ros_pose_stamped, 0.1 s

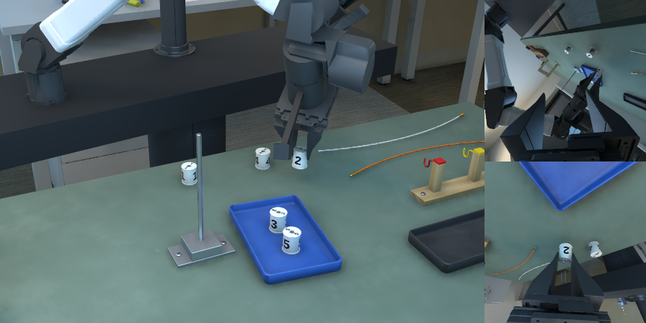R 417 -4 59, -31 35 -88, -79 -61 4, 24. L 266 83 197, 34 -84 -43, 51 54 -67, 75. Camera 1138 -552 555, -74 45 -50, 51 86 1
right_pose: {position: {x: 0.4172, y: -0.0042, z: 0.0589}, orientation: {x: -0.868, y: 0.434, z: 0.224, w: 0.087}}
right_gripper: {position: 0.0236}
left_pose: {position: {x: 0.2659, y: 0.0826, z: 0.1969}, orientation: {x: 0.152, y: 0.832, z: -0.452, w: 0.285}}
left_gripper: {position: 0.0750}

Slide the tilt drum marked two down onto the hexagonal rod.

right_pose: {position: {x: 0.4252, y: -0.0210, z: 0.0780}, orientation: {x: -0.842, y: 0.493, z: 0.199, w: 0.091}}
right_gripper: {position: 0.0136}
left_pose: {position: {x: 0.2658, y: 0.0825, z: 0.1969}, orientation: {x: 0.152, y: 0.832, z: -0.452, w: 0.284}}
